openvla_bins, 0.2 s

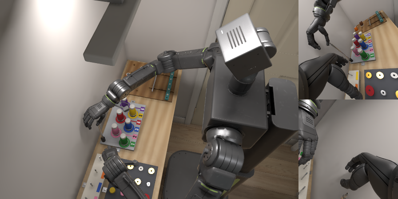R -246 115 1050, -36 74 57, -68 21 -70, 28, tips 12 19 104, 17 59 106, 3 60 105, -11 60 102, -23 62 92. L -146 264 1032, 0 56 83, 39 77 -51, 81, tips 13 10 103, 18 -89 104, 3 -89 105, -11 -90 102, -24 -88 86. Base. Camera 1201, 0 -56 -83

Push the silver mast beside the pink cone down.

128 143 150 128 128 128 89 128 128 128 128 128 128 128 128 128 128 128 128 128 128 128 128 128 128 128 128 128 255 128 128 128 128 128 128 128 128 128 128 128 128 128 128 128 128 128 128
